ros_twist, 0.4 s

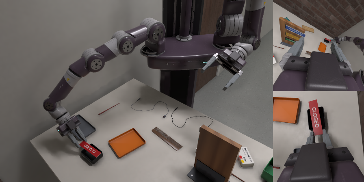R 398 -565 47, 41 49 -77, 75 -66 -2, 29. L 397 15 361, 56 -75 -34, -65 -66 38, 94. Base. Camera 1048 -276 816, -80 -1 -60, 3 100 -6

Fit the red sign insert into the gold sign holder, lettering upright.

right_twist: {linear: {x: -0.002, y: 0.122, z: 0.078}, angular: {x: -0.33, y: 0.32, z: -0.57}}
right_gripper: {position: 0.001}
left_twist: {linear: {x: 0.000, y: 0.000, z: 0.000}, angular: {x: 0.00, y: 0.00, z: 0.00}}
left_gripper: {position: 0.094}
cmd_vel: {linear: {x: 0.000, y: 0.000}, angular: {z: 0.000}}
